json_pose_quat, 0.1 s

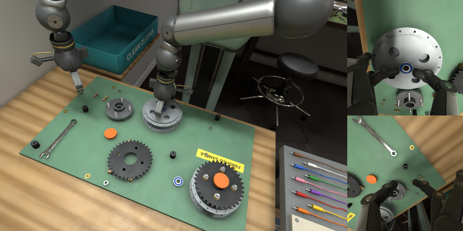R 476 -376 146, 0 0 -100, -64 -77 0, 32, tips 0 -26 145, 23 103 129, 0 24 147, -23 102 129. L 384 -96 64, -2 -4 -100, 100 9 -3, 25, tips 0 24 129, 23 -79 145, 0 -19 131, -23 -78 145. Base. Camera 869 66 626, -64 -15 -76, -34 94 10
{"right": {"position": [0.476, -0.376, 0.146], "rotation": [0.000, -0.941, 0.340, 0.001], "gripper": 0.032, "thumb": [0.000, -0.026, 0.145], "index": [0.023, 0.103, 0.129], "middle": [0.000, 0.024, 0.147], "ring": [-0.023, 0.102, 0.129]}, "left": {"position": [0.384, -0.096, 0.064], "rotation": [0.005, 0.676, 0.737, -0.022], "gripper": 0.025, "thumb": [0.000, 0.024, 0.129], "index": [0.023, -0.079, 0.145], "middle": [0.000, -0.019, 0.131], "ring": [-0.023, -0.078, 0.145]}, "base": [0.000, 0.000, 0.000]}

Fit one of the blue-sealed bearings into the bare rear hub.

{"left": {"position": [0.384, -0.096, 0.069], "rotation": [-0.004, 0.675, 0.737, -0.023], "gripper": 0.010, "thumb": [0.000, 0.016, 0.125], "index": [0.023, -0.078, 0.144], "middle": [0.000, -0.007, 0.126]}}
